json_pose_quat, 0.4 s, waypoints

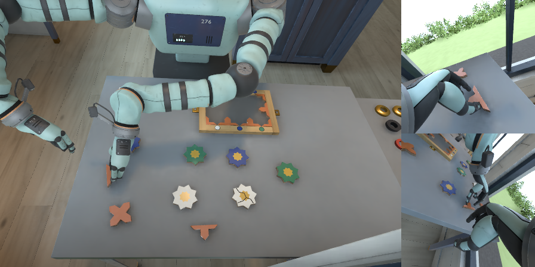R 518 -348 922, 0 0 -100, 42 91 0, 28, tips 13 11 104, 13 68 105, 5 36 62. L 572 -216 887, 10 -40 -91, -97 -25 0, 18, tips 12 -18 104, 13 -61 105, 6 -36 62. Base. Camera 843 -24 1482, -56 7 -83, 1 100 7
{"right": {"position": [0.518, -0.348, 0.922], "rotation": [0.001, 0.214, 0.977, 0.000], "gripper": 0.028, "thumb": [0.013, 0.011, 0.104], "index": [0.013, 0.068, 0.105], "middle": [0.005, 0.036, 0.062]}, "left": {"position": [0.572, -0.216, 0.887], "rotation": [0.129, 0.772, -0.601, 0.163], "gripper": 0.018, "thumb": [0.012, -0.018, 0.104], "index": [0.013, -0.061, 0.105], "middle": [0.006, -0.036, 0.062]}, "base": [0.000, 0.000, 0.000]}

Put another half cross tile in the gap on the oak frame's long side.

{"right": {"middle": [0.005, 0.037, 0.062]}, "left": {"position": [0.571, -0.215, 0.881], "gripper": 0.016, "thumb": [0.012, -0.021, 0.104], "index": [0.013, -0.059, 0.105], "middle": [0.006, -0.036, 0.063]}}
